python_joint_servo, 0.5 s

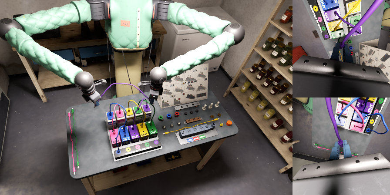R joints 99 54 -105 111 -77 77 -74, 711 -246 331, -12 15 -98, 79 61 0, 13. L joints 102 37 -108 110 -83 74 -35, 717 78 332, -2 -5 -100, -96 28 1, 13. Torso joints 865. Base. Camera 1426 -118 1210, -64 14 -76, 13 99 8
right.servo_j([1.734, 0.947, -1.840, 1.929, -1.345, 1.350, -1.298])
right.gripper.move(0.013)
left.servo_j([1.779, 0.644, -1.883, 1.923, -1.447, 1.295, -0.619])
left.gripper.move(0.013)
torso.move(0.865)
base.move(0.000, 0.000, 0.000)

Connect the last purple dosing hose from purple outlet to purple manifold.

right.servo_j([1.662, 0.800, -1.761, 1.674, -1.099, 1.439, -1.609])
right.gripper.move(0.000)
left.servo_j([1.677, 0.654, -1.760, 1.677, -1.251, 1.296, -1.088])
left.gripper.move(0.000)
torso.move(0.866)
base.move(0.000, 0.000, -0.001)
